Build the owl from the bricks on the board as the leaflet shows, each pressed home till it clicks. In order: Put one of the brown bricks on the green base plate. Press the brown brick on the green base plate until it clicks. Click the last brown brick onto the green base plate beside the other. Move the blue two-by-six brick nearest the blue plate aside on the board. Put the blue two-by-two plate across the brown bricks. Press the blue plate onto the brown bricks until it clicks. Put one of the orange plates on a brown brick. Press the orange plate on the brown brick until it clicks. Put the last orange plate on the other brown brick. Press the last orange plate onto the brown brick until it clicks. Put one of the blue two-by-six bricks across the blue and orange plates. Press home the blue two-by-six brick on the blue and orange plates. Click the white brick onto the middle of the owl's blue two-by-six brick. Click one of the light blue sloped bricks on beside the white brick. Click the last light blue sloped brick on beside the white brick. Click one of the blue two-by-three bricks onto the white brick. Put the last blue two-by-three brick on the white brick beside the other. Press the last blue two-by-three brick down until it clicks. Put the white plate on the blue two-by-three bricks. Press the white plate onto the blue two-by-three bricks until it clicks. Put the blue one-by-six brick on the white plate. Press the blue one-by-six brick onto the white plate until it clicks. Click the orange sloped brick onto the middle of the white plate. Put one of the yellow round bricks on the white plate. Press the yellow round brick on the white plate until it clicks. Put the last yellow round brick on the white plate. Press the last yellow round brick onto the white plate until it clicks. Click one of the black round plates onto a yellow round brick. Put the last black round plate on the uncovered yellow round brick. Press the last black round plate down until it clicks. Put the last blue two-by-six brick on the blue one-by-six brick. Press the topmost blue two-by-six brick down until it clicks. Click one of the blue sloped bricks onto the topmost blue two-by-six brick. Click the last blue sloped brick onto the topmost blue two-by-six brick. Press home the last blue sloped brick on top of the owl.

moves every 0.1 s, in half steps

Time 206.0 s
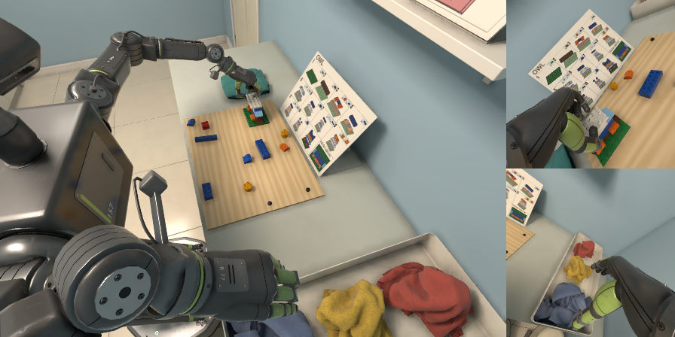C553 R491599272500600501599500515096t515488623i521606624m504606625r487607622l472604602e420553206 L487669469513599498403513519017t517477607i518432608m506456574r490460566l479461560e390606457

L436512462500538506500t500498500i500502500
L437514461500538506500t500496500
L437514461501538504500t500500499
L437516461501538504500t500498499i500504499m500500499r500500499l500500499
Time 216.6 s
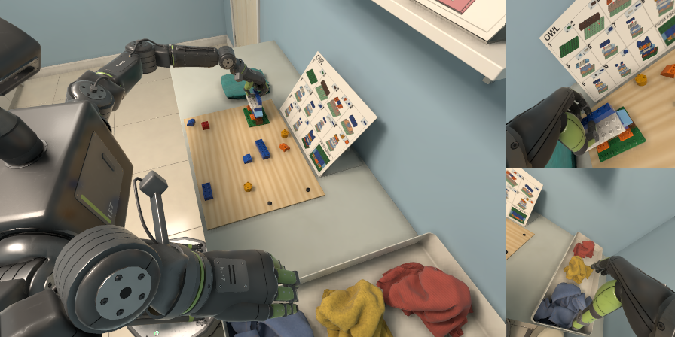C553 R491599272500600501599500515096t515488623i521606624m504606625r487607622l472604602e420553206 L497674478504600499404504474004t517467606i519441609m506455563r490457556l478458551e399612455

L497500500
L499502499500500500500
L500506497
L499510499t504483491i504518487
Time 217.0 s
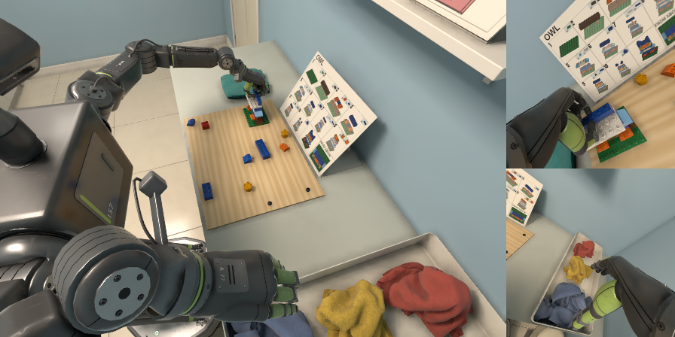C553 R491599272500600501599499515096t515488623i521606624m504606625r487607622l472604602e420553206 L496675479505600499404504474004t517467606i519441609m506455563r490457556l478458551e399613455

L499516499
L499520499
L499520499
hold
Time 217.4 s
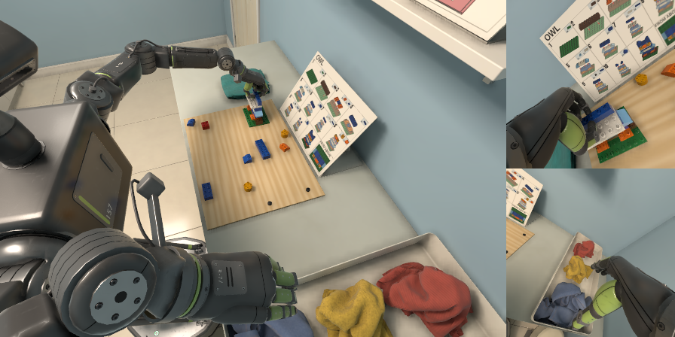C553 R490599272501600501599499515096t515488623i521606624m504606625r487607622l472604602e420553206 L497675479505600500404505474004t518467606i518441608m506455563r490457556l478458551e399613455

L499512499
L499504499
hold
hold
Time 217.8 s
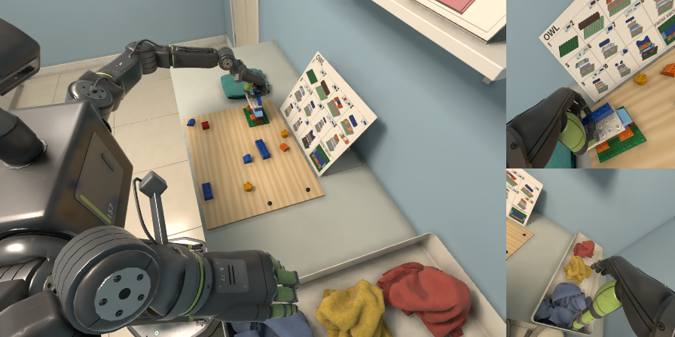C553 R491599272500600501599499515096t515488623i521606624m504606625r487607622l472604602e420553206 L497675479505600499403504474004t518467606i518441608m506455563r490457556l478458551e399613455

L497504497
hold
L500498500500500500500
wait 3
Lt502485493i503515491
L497500497t501494497i501507496
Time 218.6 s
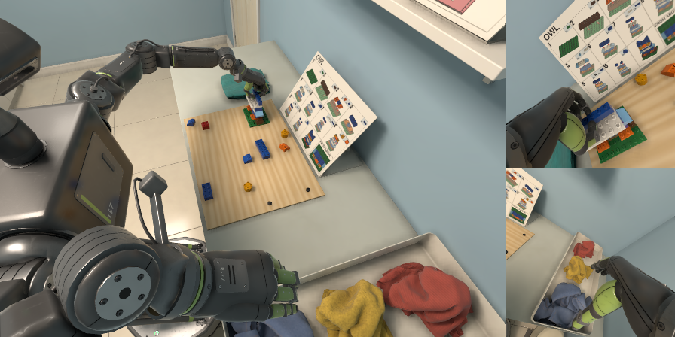C553 R491599272500600501599499515096t515488623i521606624m504606625r487607622l472604602e420553206 L497675479504600499403504474004t518467606i518441608m506455563r490457556l478458551e399613455

L497502497t500501500i500499500
Lt500503500i499497500
L497502497t500505501i499495500
hold
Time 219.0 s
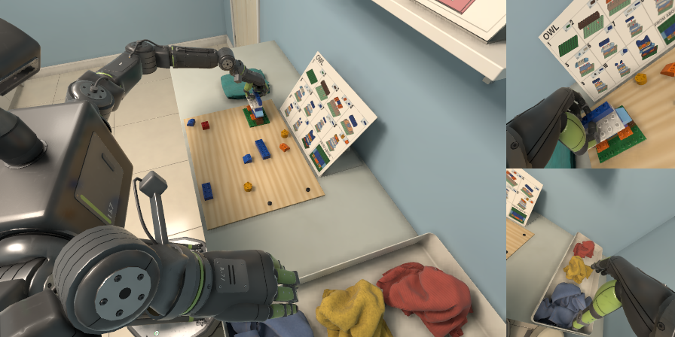C553 R491599272500600501599499515096t515488623i521606624m504606625r487607622l472604602e420553206 L496676479504600499403504474009t518470606i518438608m506455563r490457556l478458551e399613455

Lt500501500i500497500m500500501r500501501l500500501
Lm500501505r500502504l500502503
Lm500502507l501502505
L499490499t499500500m500502508r500501507l501501503
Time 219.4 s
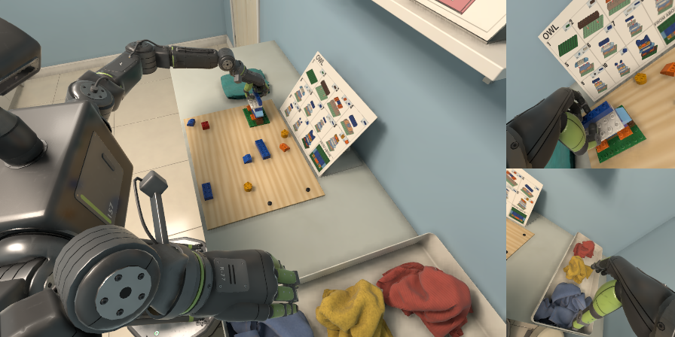C553 R491599272500600501599499515096t515488623i521606624m504606625r487607622l472604602e420553206 L496676479504600499403504474011t518471607i518435608m506456567r490459559l478460554e399613455

L499484499m500500506l501502503
L499480499r500501504l501502503
L499476499m500499502r500500502
L499478499m500500501r500500502l500500502
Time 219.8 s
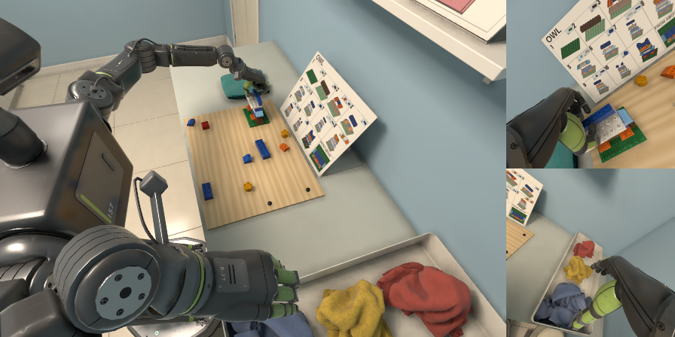C553 R491599272500600501599500515096t515488623i521606624m504606625r487607622l472604602e420553206 L496672479505600499403504474011t517471607i518435608m506456573r490460564l479462558e399612456

L499482499m500500501
L499486499
Ll501500501
hold
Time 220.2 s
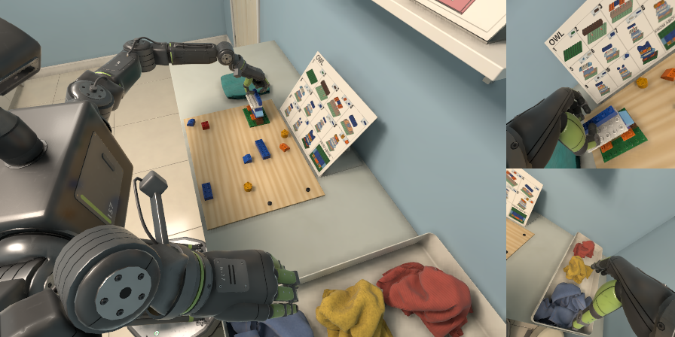C553 R491599272500600501599500515096t515488623i521606624m504606625r487607622l472604602e420553206 L496670479504600499403504474011t517471607i518435608m506456574r490460566l479461559e398611456

hold
Lt499509501i498491499
Lt497515506i497480509
Lt498518514i498479517
Lt499518515
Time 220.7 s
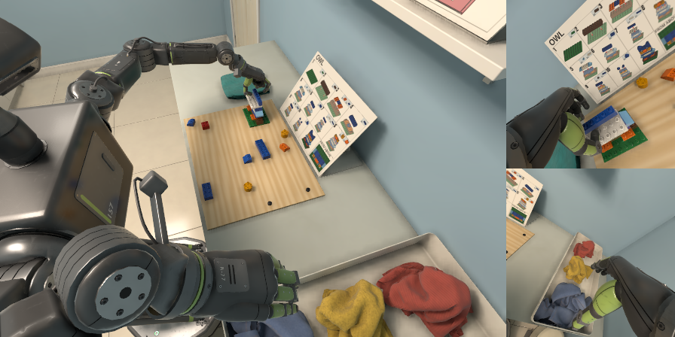C553 R491599272500600501599500515096t515488623i521606624m504606625r487607622l472604602e420553206 L496670479504600499404504474034t515486614i515416619m506456574r490460566l479461559e398611456

Lt502512510
Lt501505504i500497502
Lt501500501
Lt501501500
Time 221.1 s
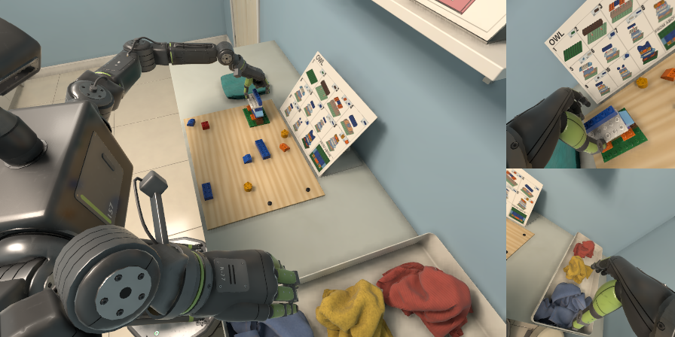C553 R491599272500600501599499515096t515488623i521606624m504606625r487607622l472604602e420553206 L496670479504600499404504474049t516497624i515409625m506456574r490460566l479461559e398611456

L499492499t499501500
L499480499
L499468499
L501464499t499500500
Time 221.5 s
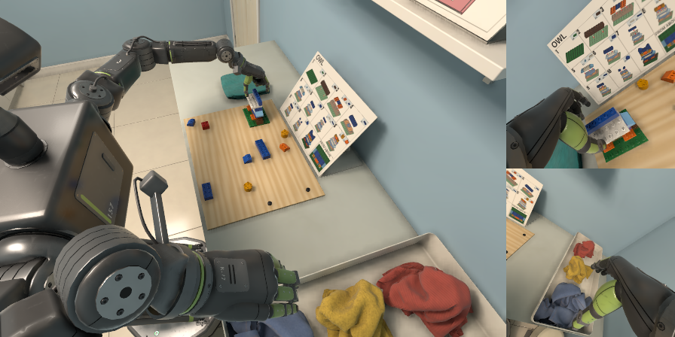C553 R491599272500600501599500515096t515488623i521606624m504606625r487607622l472604602e420553206 L497666479505600499404504474050t516498624i515408626m506456574r490460566l479461559e398610456

L510470499501500496500
L530478502504500490500
L544488505507502485500
L544496505506502483500
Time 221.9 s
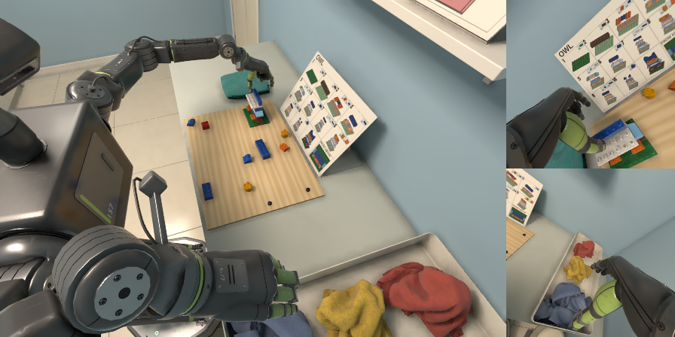C553 R491599272500600501599499515096t515488623i521606624m504606625r487607622l472604602e420553206 L503662480511599502404511475050t515498624i515408626m506456574r490460566l479461559e401611455

L532500505504500487500
hold
L501498499
hold
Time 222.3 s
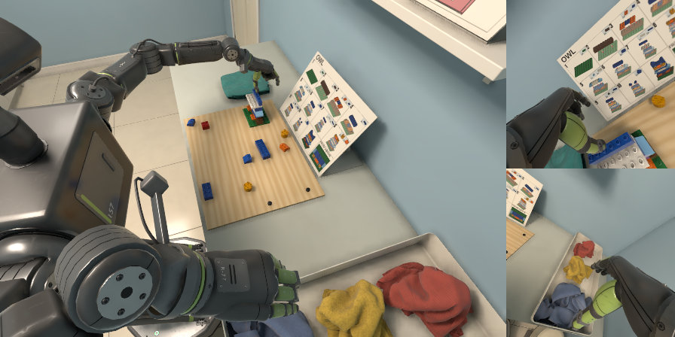C553 R491599272500600501599500515096t515488623i521606624m504606625r487607622l472604602e420553206 L507662481517599504405517475050t515498624i515408626m506456574r490460566l479461559e403613455

hold
L499506499501498499500
L500516500501496499500
L499522499500496500500
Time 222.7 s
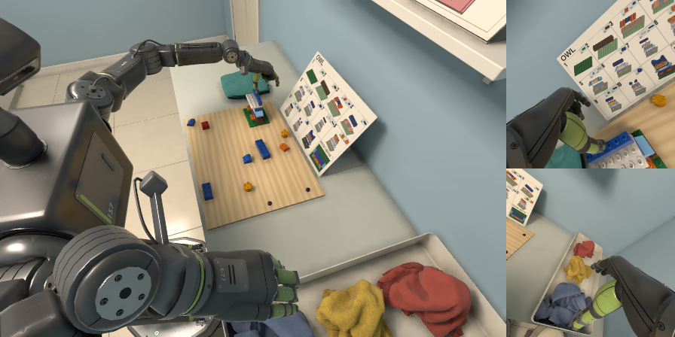C553 R491599272500600501599499515096t515488623i521606624m504606625r487607622l472604602e420553206 L507664481517598505405518474050t515498624i515408626m506456574r490460566l479461559e403614455

L499522499
L497526497
L499532499
L500536500
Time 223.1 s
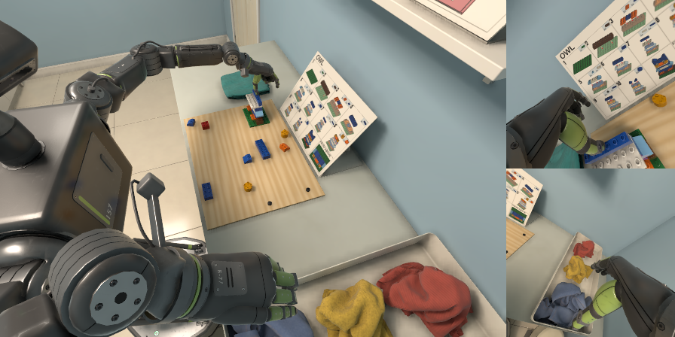C553 R490599271501600501599499515096t515488623i521606624m504606625r487607622l472604602e420553206 L507666481517598505405518473050t513498624i515408626m506456574r490460566l479461559e404614454

L499542501t503500501
L497542500
L497540503t505500501
L497526503
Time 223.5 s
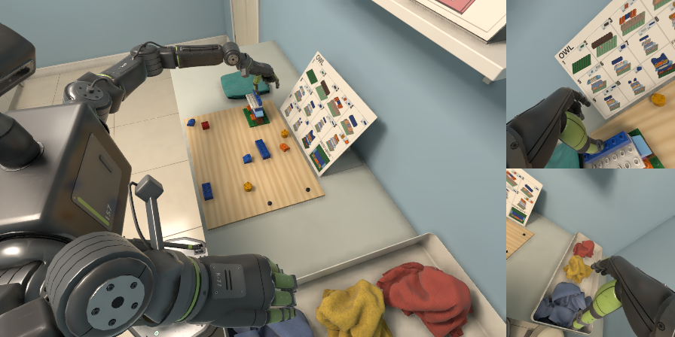C553 R490599271501600501599499515096t515488623i521606624m504606625r487607622l472604602e420553206 L507666480516599505405517473049t512496624i515408626m506456574r490460566l479461559e405615454

L499510504t506502501
L500502503t506503500
L500496500t505503500
L497488497
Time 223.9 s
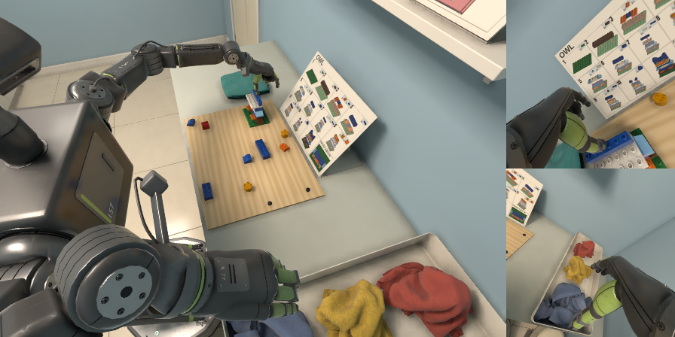C553 R491599272500600501599500515096t515488623i521606624m504606625r487607622l472604602e420553206 L507666481516599505405516473050t515497625i515408626m506456574r490460566l479461559e404614454

L497480494
L497482497t499500500
Lt497499500
hold
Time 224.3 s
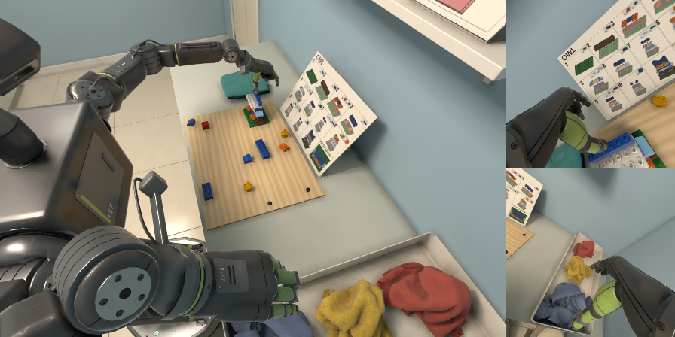C553 R491599272500600501599499515096t515488623i521606624m504606625r487607622l472604602e420553206 L507663481517598505405517473051t517498625i515408626m506456574r490460566l479461559e403613455

hold
L502488490500504500500t499499499i500503498
L505482482501508501500t500493494i500510486
L509488466503520503500t500490487i501512482
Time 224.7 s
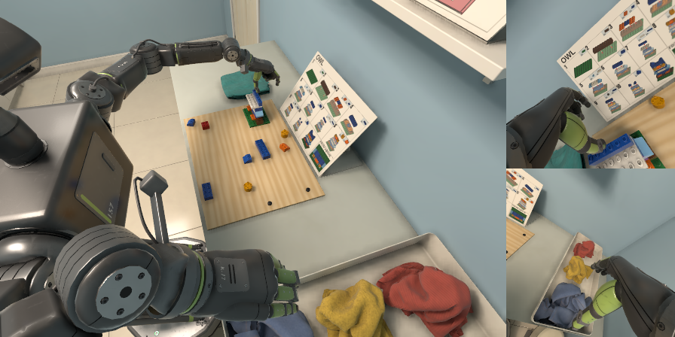C553 R491599272500600501599500515096t515488623i521606624m504606625r487607622l472604602e420553206 L508662479516599505404517476044t515495623i515415622m506456574r490460566l479461559e403613455

L515498449504530504500t500489484i501510486
L520508437504534504500t501491487i501503494
L523514428504536504500t500495494i500503499e524506493
L523520423506538506500i500502500
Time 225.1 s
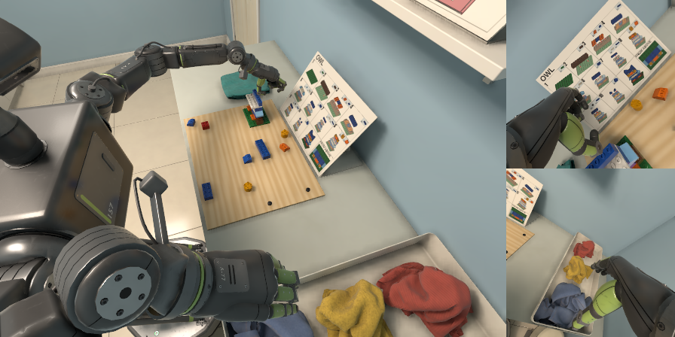C553 R491599272500600501599500515096t515488623i521606624m504606625r487607622l472604602e420553206 L512664466514599504401514501027t516482607i516424608m506456574r490460566l479461559e408615454

L523522423507536504500t500498500
L521528421507536504500t500495499i500503499m500500498r500500498l500499499
L521532424507536504500t500499500i500501500m500501500r500500501l500499500
L521536427506536503500m500500501r500500501
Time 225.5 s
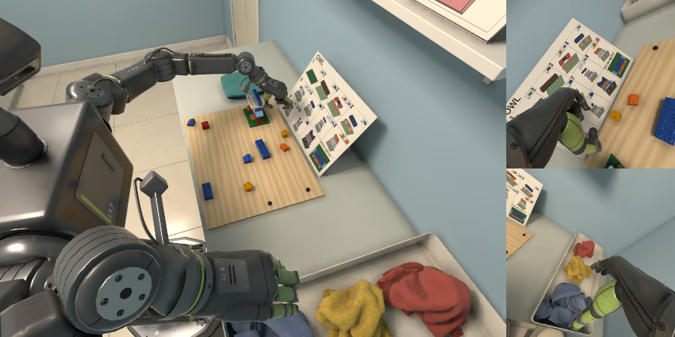C553 R491599272500600501599499515096t515488623i521606624m504606625r487607622l472604602e420553206 L518670450512599506405509529022t516479606i517427607m506456573r490460565l479461559e415619451

L520538428506536503500i500499500m500500501r500500501l500500501
L520542431507538502500i500499500
L518546435507538502500
L514546445507536502500
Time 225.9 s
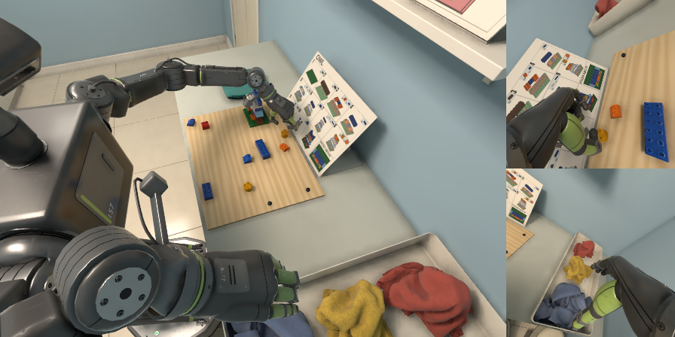C553 R491599272500600501599499515096t515488623i521606624m504606625r487607622l472604602e420553206 L522680435511599507417505555024t516481607i516426607m506457574r490460566l478461560e424625445

L511546456507536502500
L506544469507536499500
L503538480507534499500
L502528490507528499500
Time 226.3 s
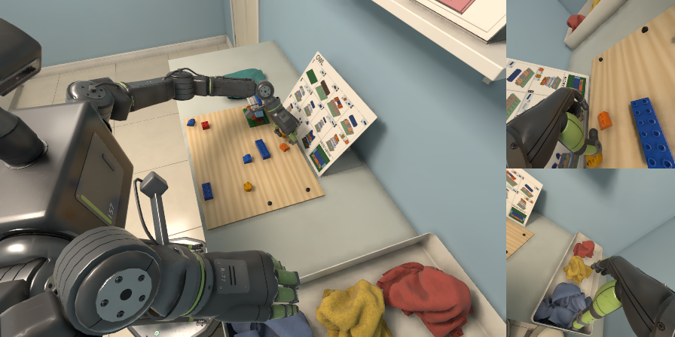C553 R491599272500600501599499515096t515488623i521606624m504606625r487607622l472604602e420553206 L524690428513599509435502576024t516481607i516426608m506456574r490460566l478461560e431630439

L501518496504520499500
L499508499501510499500
hold
L497498500
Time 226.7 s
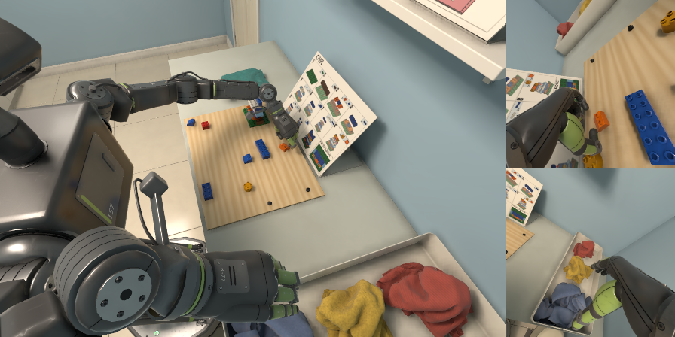C553 R491599272500600501599500515096t515488623i521606624m504606625r487607622l472604602e420553206 L525693427515598510442501581024t516481607i516426608m506456574r490460566l478461560e434632436

hold
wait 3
L499498501
hold
hold
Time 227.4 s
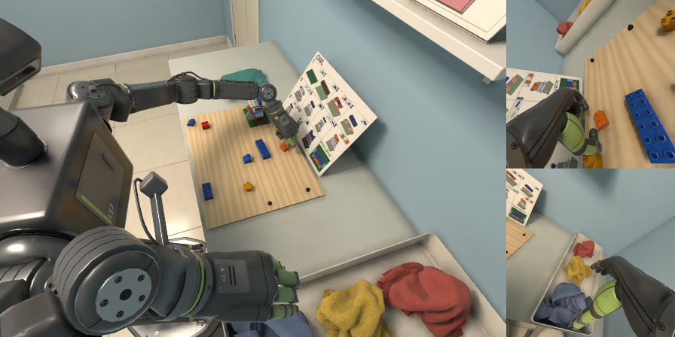C553 R491599272500600501599500515096t515488623i521606624m504606625r487607622l472604602e420553206 L525693427515598510442501581024t516481607i516426608m506456574r490460566l478461560e434632436

hold
L499510499501502501500
L499522499
L499526499
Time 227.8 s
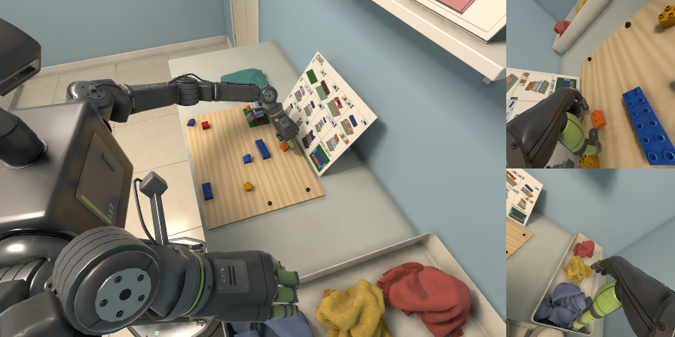C553 R491599272500600501599499515096t515488623i521606624m504606625r487607622l472604602e420553206 L525696427514598510443500582024t516481607i516426608m506456574r490460566l478461560e435632435

L497522500
L497516500
L497510500
L499504499
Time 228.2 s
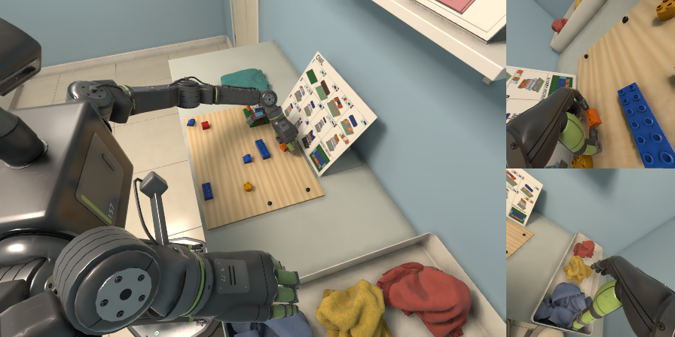C553 R491599272500600501599500515096t515488623i521606624m504606625r487607622l472604602e420553206 L525700427514598510443500582024t516481607i516426608m506456574r490460566l478461560e435634433

hold
hold
Lt501496500i501505500
hold
Li501505500
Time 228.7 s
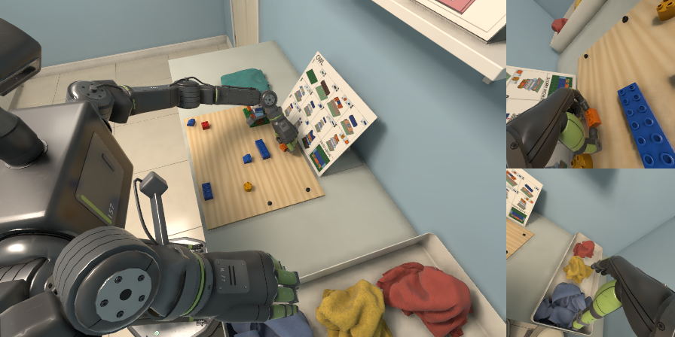C553 R491599272500600501599500515096t515488623i521606624m504606625r487607622l472604602e420553206 L525700427514598510443500582020t517478607i517429608m506456574r490460566l478461560e435634433

Lt500497499i500505500
Li500505500
Lt500502500i500501500
Lt501495498i501506497m500500498r500500498l501500499
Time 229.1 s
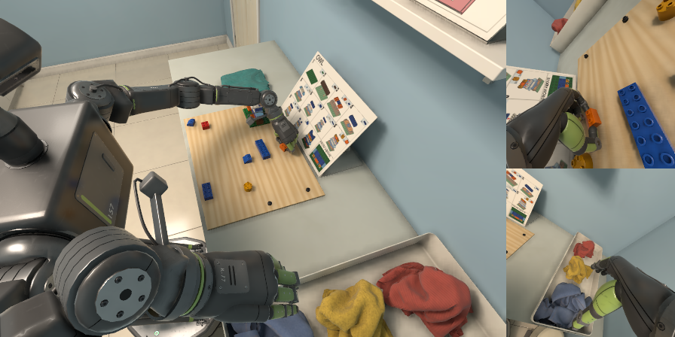C553 R491599272500600501599500515096t515488623i521606624m504606625r487607622l472604602e420553206 L525700427514598510443500582017t517477606i517433608m506457574r490460566l478461560e435634433

Lt501487496i502511494m500500497r500500497l501500497
Lt502483494i503515492m500500497r500500497
Lt501484494m500500497r500500497l501500497
L497496500t501481493i503517492m500500497r500500497
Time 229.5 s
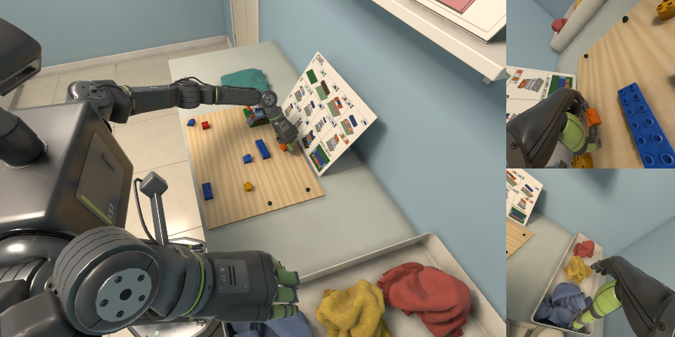C553 R491599272500600501599500515096t515488623i521606624m504606625r487607622l472604602e420553206 L525700427514598510443500582015t517476607i518433607m506456571r490460563l479461556e435634433

L497486500m500500497r500500497l500500498e501488507
L497476500500496500500m500500497r500500497l500500498
L499472501500486500500
L497474503500476500500m500500497r500499497l500499498
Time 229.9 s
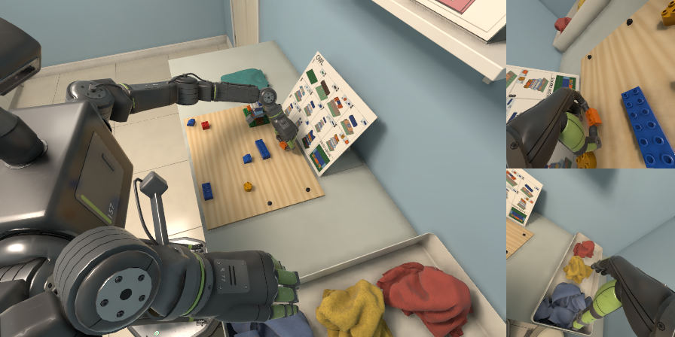C553 R491599272500600501599500515096t515488623i521606624m504606625r487607622l472604602e420553206 L525697427514598511440500580015t517475607i517433608m506456567r490460560l479461554e434632436

L496472504500470500500
L494472506500466500500t501482492m500500497l500499498
L491470508500464500500m500499498r500499498
L488468511500464500500
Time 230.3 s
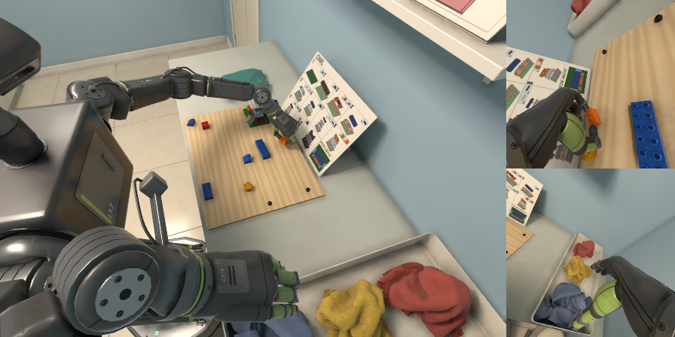C553 R491599272500600501599500515096t515488623i521606624m504606625r487607622l472604602e420553206 L524691429510598514421499561015t517475607i517433608m506456564r490459557l478459552e428629441

L487468515500464500500
L487468518499464499500r499498499l500499499
L484468521499464499500
L483470522500464500500
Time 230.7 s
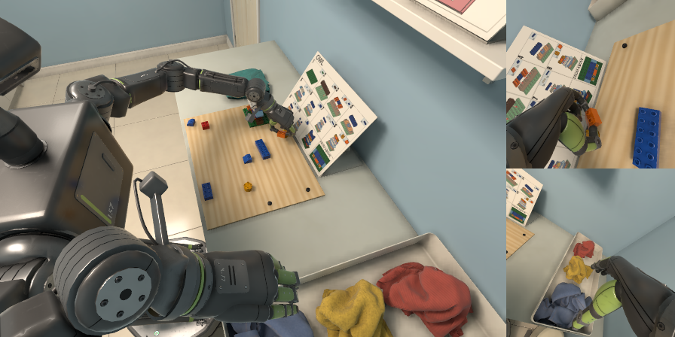C553 R491599272500600501599500515096t515488623i521606624m504606625r487607622l472604602e420553206 L521684433507598516407500538016t517475607i517433608m506455563r490457556l478458551e422624446

L481472524501462501500
L481472524500462500500
L481472527500464500500
L478476526499464501500e487486510
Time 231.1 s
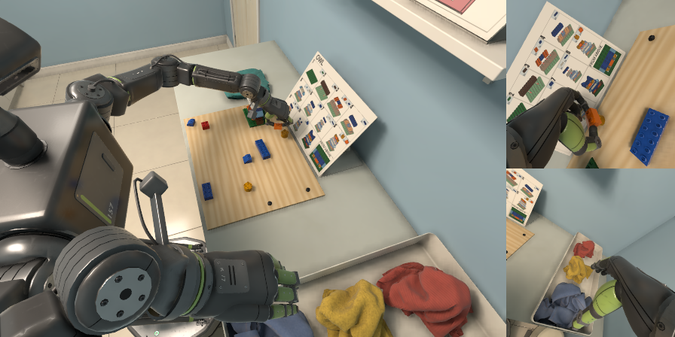C553 R491599272500600501599500515096t515488623i521606624m504606625r487607622l472604602e420553206 L517678439502598518401500511016t517475607i517433608m506455563r490457556l478458550e418622449

L480476525499464501500e491484508
L480478528500464500500
L480478528500464500500
L480478528500464500500
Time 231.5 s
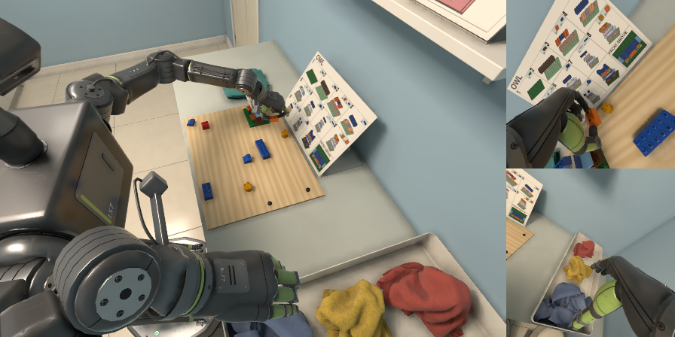C553 R491599272500600501599500515096t515488623i521606624m504606625r487607622l472604602e420553206 L512674445497598517401500483016t517475607i517433608m506455563r490457556l478458550e416619450

L478480529500464500500
L478482529500464500500
L477482528501464501500
L478482529501464501500
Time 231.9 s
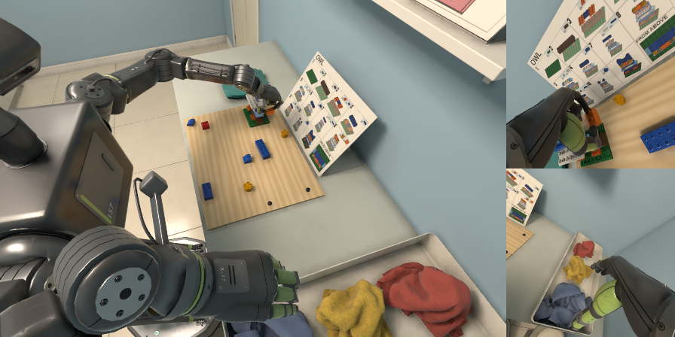C553 R491599272500600501599500515096t515488623i521606624m504606625r487607622l472604602e420553206 L507670452492598516410500457016t517475607i517433608m506455563r490457556l478458550e414618451

L478482529500464500500
L477484531500464500500
L477484531501464501500
L477486531501464501500
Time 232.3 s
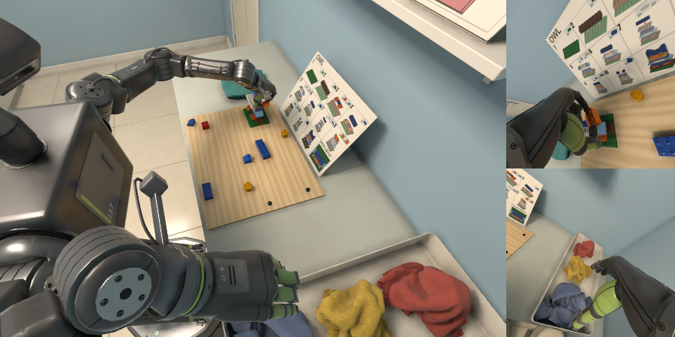C553 R491599272500600501599500515096t515488623i521606624m504606625r487607622l472604602e420553206 L502667458488598513425500433016t517475607i517433608m506455563r490457556l478458550e414617451

L477488531500464500500
L477488531500464500500
L477490531500464500500
L478492529500464500500
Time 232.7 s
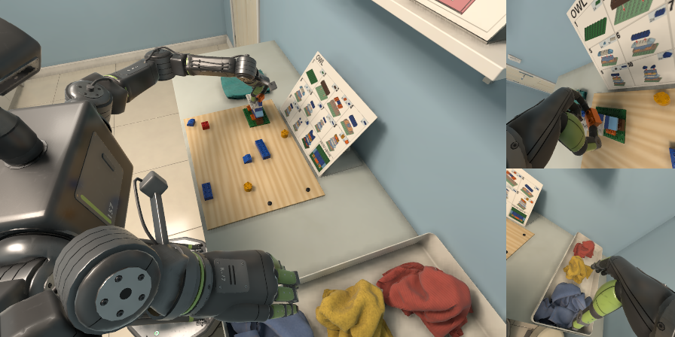C553 R491599272500600501599500515096t515488623i521606624m504606625r487607622l472604602e420553206 L498665465485598509447500415016t517475607i517433608m506455563r490457556l478458550e415617451

L481494527501466501500
L481496524501466501500e513496496
L481498524501464501500
L483498522501464499500
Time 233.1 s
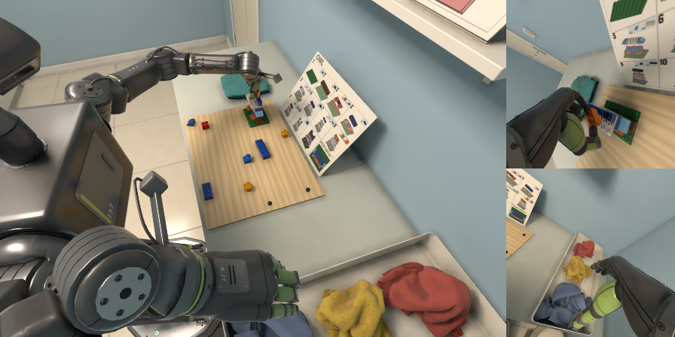C553 R491599272500600501599499515096t515488623i521606624m504606625r487607622l472604602e420553206 L493664471483598505471500404016t517475607i517433608m506455563r490457556l478458550e418617450

L484502518501464499500
L486504517500464500500
L488506514500464500500
L493508510501464501500
